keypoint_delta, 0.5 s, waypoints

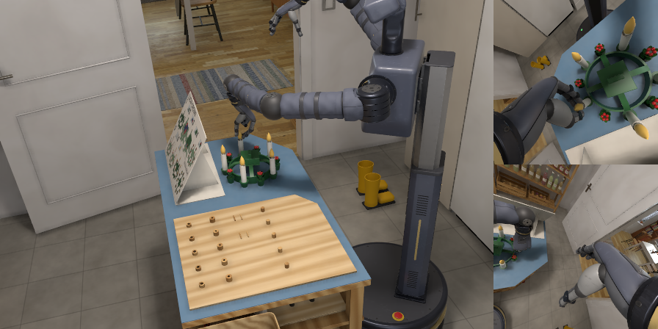R 104 680 2013, 0 100 0, -93 0 36, 96, tips 15 -12 123, 21 106 124, 4 106 125, -13 107 122, -28 104 102. L -107 1038 1858, -42 90 -11, -87 -44 -24, 13, tips 16 -32 124, 24 -60 125, 6 -61 125, -10 -43 56, -22 -42 51. Base. Camera 1161, -4 54 84, 100 8 0

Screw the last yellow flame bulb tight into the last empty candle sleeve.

R500500500 L490500452534505612505494574t500490497i499505499m500507497r500500500l501500500 B500500500
